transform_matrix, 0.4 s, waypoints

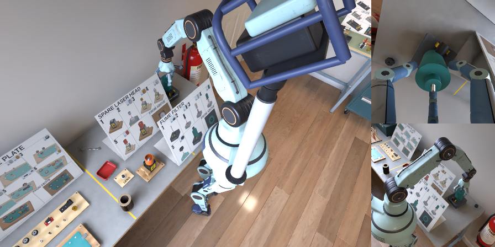R 437 -323 152, 0 1 -100, 39 92 1, 73, tips 0 -45 147, 38 22 147, -39 22 146. Base. Camera 72 664 1121, 13 -58 -80, -95 -29 6
matrix: -0.921 0.390 -0.005 0.437 0.390 0.921 0.008 -0.323 0.007 0.005 -1.000 0.152; gripper: 0.073; thumb: 0.000 -0.045 0.147; index: 0.038 0.022 0.147; middle: -0.039 0.022 0.146
base: 0.000 0.000 0.000

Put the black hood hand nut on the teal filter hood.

matrix: -0.921 0.390 -0.004 0.437 0.390 0.921 0.008 -0.323 0.007 0.005 -1.000 0.156; gripper: 0.078; thumb: 0.000 -0.047 0.147; index: 0.041 0.023 0.147; middle: -0.041 0.023 0.146
